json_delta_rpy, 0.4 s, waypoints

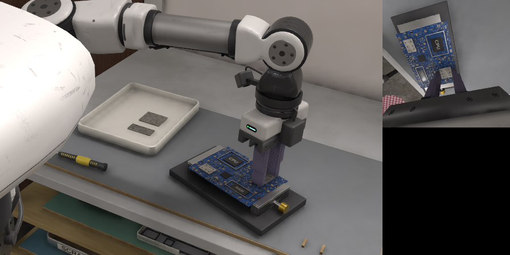R 636 -244 55, 0 0 -100, 94 -34 0, 26. Camera -69 -409 562, 79 34 -52, 43 -90 7

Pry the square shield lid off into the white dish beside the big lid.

{"arm": {"position": {"x": 0.0, "y": 0.0, "z": 9.9}, "grip": 0.00}}
